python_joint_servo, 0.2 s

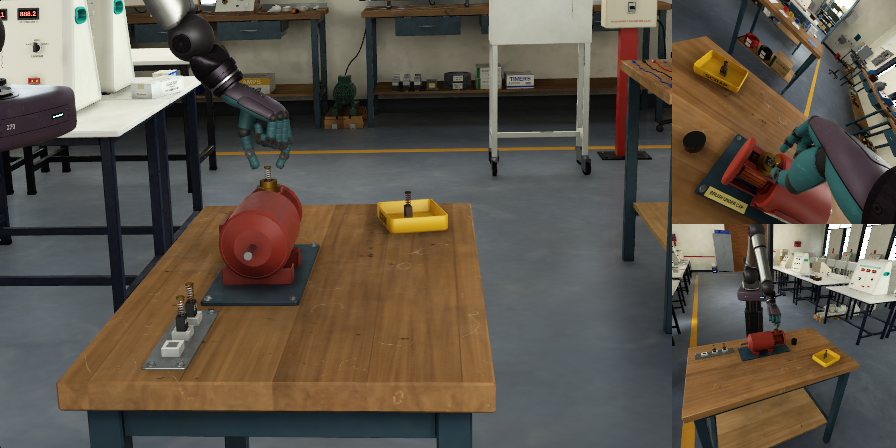R joints -20 34 2 117 18 -9 -16, 503 186 174, 0 0 -100, 95 32 0, 15, tips 15 26 125, 15 68 126, 6 44 68, -10 40 62, -22 40 55. Torso joints 834. Base. Camera 1358 -1442 531, -40 88 -25, 91 40 -3
arm.servo_j([-0.346, 0.594, 0.037, 2.048, 0.308, -0.155, -0.282])
arm.gripper.move(0.015)
arm.move_thumb(0.015, 0.026, 0.125)
arm.move_index(0.015, 0.068, 0.126)
arm.move_middle(0.006, 0.044, 0.068)
arm.move_ring(-0.010, 0.040, 0.062)
arm.move_little(-0.022, 0.040, 0.055)
torso.move(0.834)
base.move(0.000, 0.000, 0.000)

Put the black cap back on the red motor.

arm.servo_j([-0.383, 0.529, -0.006, 2.047, 0.326, -0.085, -0.288])
arm.gripper.move(0.016)
arm.move_middle(0.006, 0.044, 0.070)
arm.move_ring(-0.010, 0.039, 0.064)
arm.move_little(-0.022, 0.040, 0.057)
